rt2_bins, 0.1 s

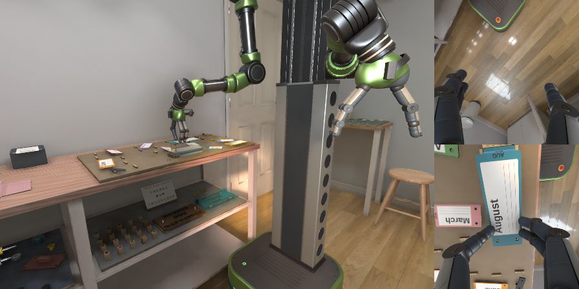R 347 -374 96, 0 0 -100, 0 100 0, 39, tips 0 -28 145, 12 28 147, -12 28 147. L 321 392 214, 0 0 -100, -58 82 0, 126, tips 0 75 145, 12 -74 147, -12 -74 147. Base. Camera 872 527 295, -63 -74 -22, -76 65 -3

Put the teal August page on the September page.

0 128 128 127 128 128 128 206 128 128 128 128 128 128 128 128 128 128 128 128 128 128 128 0 128 128 128 128 128 128 128 128 128 128 128 128
